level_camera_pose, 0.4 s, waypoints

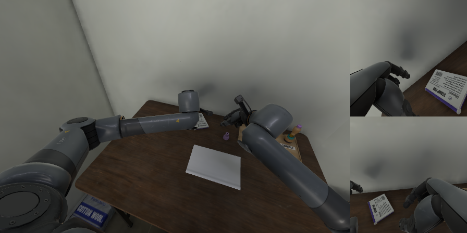R 208 402 427, -51 78 36, 65 8 75, 11, tips 17 28 124, 25 65 125, 6 44 75, -13 40 66. L 62 452 556, -12 96 26, -22 23 -95, 68, tips 17 11 123, 29 -104 124, 6 -44 75, -13 -40 66. Base. Head 21 41. Camera 553, 0 66 75, 100 0 0
R552601357449578536565508575011t500500500i500500500m500500500r500500500 L516613389488596526478523405068t500500500i500500500m500500500r500500500 B500500500 E500500

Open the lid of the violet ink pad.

R559600350450578537567509574011 L523617387486592536440522423068i500500501 E501500
